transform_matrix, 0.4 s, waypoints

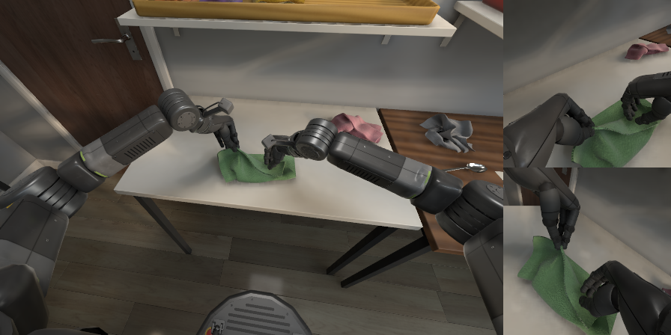R 532 20 43, -9 24 -97, 93 37 0, 4, tips 15 37 124, 21 56 125, 4 56 125, -13 57 122, -28 59 110. L 549 131 86, -11 -36 -92, -99 9 8, 0, tips 14 -40 125, 20 -49 125, 4 -51 125, -13 -47 121, -27 -49 110. Base. Head 8 46. Camera 120 12 536, 62 10 -78, 14 -99 -1
right matrix: -0.356 0.930 -0.095 0.532 0.898 0.369 0.242 0.020 0.260 0.001 -0.966 0.043; gripper: 0.004; thumb: 0.015 0.037 0.124; index: 0.021 0.056 0.125; middle: 0.004 0.056 0.125; ring: -0.013 0.057 0.122; little: -0.028 0.059 0.110
left matrix: -0.055 -0.992 -0.111 0.549 -0.927 0.092 -0.364 0.131 0.371 0.083 -0.925 0.086; gripper: 0.000; thumb: 0.014 -0.040 0.125; index: 0.020 -0.049 0.125; middle: 0.004 -0.051 0.125; ring: -0.013 -0.047 0.121; little: -0.027 -0.049 0.110
base: 0.000 0.000 0.000
head: 0.141 0.802

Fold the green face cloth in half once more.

right matrix: -0.366 0.926 -0.089 0.531 0.894 0.377 0.242 0.016 0.257 0.009 -0.966 0.053; gripper: 0.026; thumb: 0.015 0.024 0.124; index: 0.021 0.070 0.125; middle: 0.004 0.068 0.125; ring: -0.013 0.068 0.122; little: -0.027 0.069 0.110
left matrix: -0.026 -0.990 -0.141 0.555 -0.936 0.073 -0.343 0.131 0.350 0.123 -0.929 0.084; thumb: 0.019 -0.073 0.109; index: 0.019 -0.031 0.117; middle: 0.005 -0.042 0.120; ring: -0.013 -0.048 0.122
head: 0.143 0.802
